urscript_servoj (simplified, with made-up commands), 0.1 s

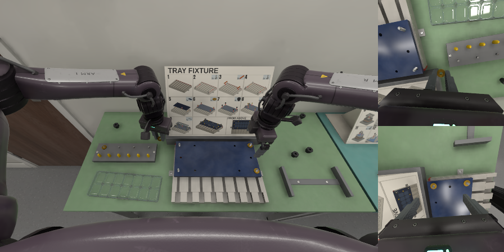R joints 108 54 -123 111 -69 4 55, 440 -256 137, 0 0 -100, -100 0 0, 110. L joints 97 29 -113 97 -70 3 142, 474 123 113, 0 1 -100, 26 97 1, 19. Torso joints 821. Base. Head 0 54. Camera 130 -1 672, 58 0 -81, 0 -100 0
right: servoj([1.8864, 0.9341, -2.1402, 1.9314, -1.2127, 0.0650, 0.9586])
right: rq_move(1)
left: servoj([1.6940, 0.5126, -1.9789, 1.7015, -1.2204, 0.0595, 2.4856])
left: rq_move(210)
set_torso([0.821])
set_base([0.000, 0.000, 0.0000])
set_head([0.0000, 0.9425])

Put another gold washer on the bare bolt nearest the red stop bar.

right: servoj([1.8847, 0.9340, -2.1410, 1.9307, -1.2108, 0.0639, 0.9581])
left: servoj([1.6701, 0.3582, -1.9462, 1.6279, -1.2300, 0.0718, 2.5721])
left: rq_move(255)
set_base([0.000, 0.000, 0.0003])
